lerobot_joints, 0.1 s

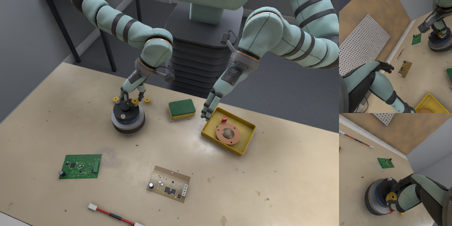R joints 74 37 -75 99 88 -130 168, 516 -122 862, 0 0 -100, 70 -72 1, 17, tips 12 24 104, 19 54 105, 4 54 105. L joints 51 44 -33 115 75 -102 69, 515 132 953, 1 0 -100, -93 35 -1, 81, tips 13 16 100, 18 -95 101, 3 -95 102. Torso joints 242. Base. Camera 851 103 1353, -54 -17 -82, -32 95 2
{"right_j1.pos": 73.6, "right_j2.pos": 36.8, "right_j3.pos": -74.7, "right_j4.pos": 98.9, "right_j5.pos": 87.9, "right_j6.pos": -129.6, "right_j7.pos": 167.5, "right_grip.pos": 22, "right_thumb_x.pos": 11.6, "right_thumb_y.pos": 24.1, "right_thumb_z.pos": 104.0, "right_index_x.pos": 18.5, "right_index_y.pos": 53.9, "right_index_z.pos": 105.3, "right_middle_x.pos": 3.5, "right_middle_y.pos": 54.4, "right_middle_z.pos": 104.7, "left_j1.pos": 51.0, "left_j2.pos": 44.2, "left_j3.pos": -33.4, "left_j4.pos": 114.9, "left_j5.pos": 75.4, "left_j6.pos": -102.5, "left_j7.pos": 69.5, "left_grip.pos": 100, "left_thumb_x.pos": 12.8, "left_thumb_y.pos": 16.3, "left_thumb_z.pos": 99.6, "left_index_x.pos": 17.9, "left_index_y.pos": -95.1, "left_index_z.pos": 100.9, "left_middle_x.pos": 3.1, "left_middle_y.pos": -95.3, "left_middle_z.pos": 101.9, "t1.pos": 242.1, "forward.pos": 0.0, "left.pos": 0.0, "turn_left.pos": 0.0}

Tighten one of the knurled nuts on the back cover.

{"right_j1.pos": 73.4, "right_j2.pos": 37.1, "right_j3.pos": -74.5, "right_j4.pos": 99.2, "right_j5.pos": 87.5, "right_j6.pos": -129.2, "right_j7.pos": 166.8, "right_grip.pos": 4, "right_thumb_x.pos": 14.6, "right_thumb_y.pos": 34.1, "right_thumb_z.pos": 101.5, "right_index_x.pos": 17.5, "right_index_y.pos": 47.4, "right_index_z.pos": 103.3, "right_middle_x.pos": 3.5, "right_middle_y.pos": 51.9, "right_middle_z.pos": 104.2, "left_j1.pos": 51.0, "left_j2.pos": 44.2, "left_j3.pos": -33.5, "left_j4.pos": 114.8, "left_j5.pos": 75.4, "left_j6.pos": -102.5, "left_j7.pos": 69.5, "left_grip.pos": 100, "left_thumb_x.pos": 12.7, "left_thumb_y.pos": 16.3, "left_thumb_z.pos": 99.6, "left_index_x.pos": 17.8, "left_index_y.pos": -95.7, "left_index_z.pos": 100.3, "left_middle_x.pos": 3.1, "left_middle_y.pos": -95.4, "left_middle_z.pos": 101.9, "t1.pos": 242.2, "forward.pos": 0.1, "left.pos": 0.0, "turn_left.pos": 0.0}
